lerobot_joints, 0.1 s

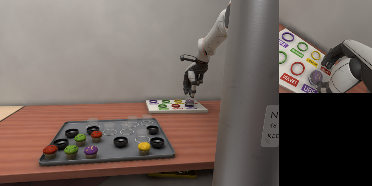R joints 4 39 67 -2 43 -25, 855 -14 902, 2 0 -100, 100 7 2, 53, tips 21 29 176, 34 104 178, 9 103 178, -14 58 93, -30 56 84. Torso joints 391. Base. Camera -215 249 1143, 97 2 -22, 3 -100 0
{"j1.pos": 4.1, "j2.pos": 38.6, "j3.pos": 66.8, "j4.pos": -2.3, "j5.pos": 42.6, "j6.pos": -24.6, "grip.pos": 39, "thumb_x.pos": 21.4, "thumb_y.pos": 29.4, "thumb_z.pos": 176.4, "index_x.pos": 33.8, "index_y.pos": 103.7, "index_z.pos": 178.1, "middle_x.pos": 8.9, "middle_y.pos": 103.2, "middle_z.pos": 177.8, "ring_x.pos": -13.9, "ring_y.pos": 57.6, "ring_z.pos": 93.3, "little_x.pos": -30.2, "little_y.pos": 55.6, "little_z.pos": 84.5, "t1.pos": 390.5, "forward.pos": 0.0, "left.pos": 0.0, "turn_left.pos": 0.0}

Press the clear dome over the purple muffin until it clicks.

{"j1.pos": 4.1, "j2.pos": 38.7, "j3.pos": 66.9, "j4.pos": -2.2, "j5.pos": 42.4, "j6.pos": -24.6, "grip.pos": 39, "thumb_x.pos": 21.5, "thumb_y.pos": 29.5, "thumb_z.pos": 176.4, "index_x.pos": 34.0, "index_y.pos": 103.9, "index_z.pos": 178.4, "middle_x.pos": 8.8, "middle_y.pos": 103.1, "middle_z.pos": 177.9, "ring_x.pos": -14.0, "ring_y.pos": 57.6, "ring_z.pos": 93.1, "little_x.pos": -29.2, "little_y.pos": 55.5, "little_z.pos": 83.6, "t1.pos": 390.6, "forward.pos": 0.0, "left.pos": 0.0, "turn_left.pos": 0.0}
